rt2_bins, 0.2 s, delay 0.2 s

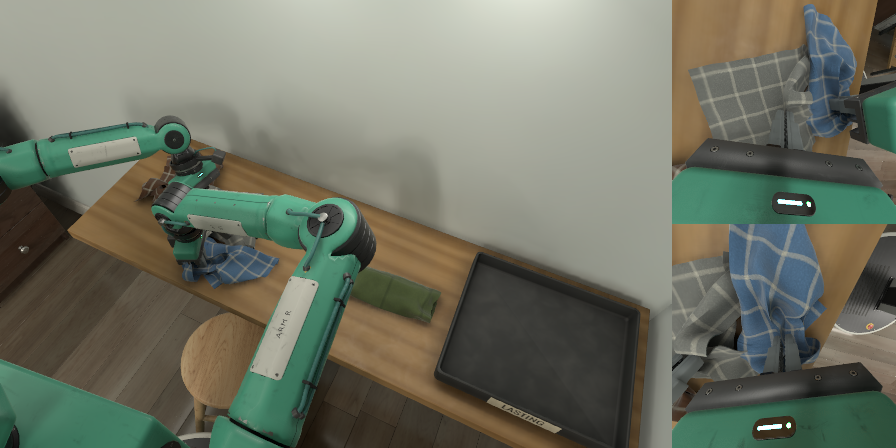R 528 76 21, 2 0 -100, -95 -31 -2, 5. L 641 101 53, -22 -36 -91, -97 14 18, 2. Base. Camera 85 -393 927, 57 18 -80, 31 -95 0

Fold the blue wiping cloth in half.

0 127 128 128 128 128 128 240 128 128 128 128 128 128 255 128 128 128
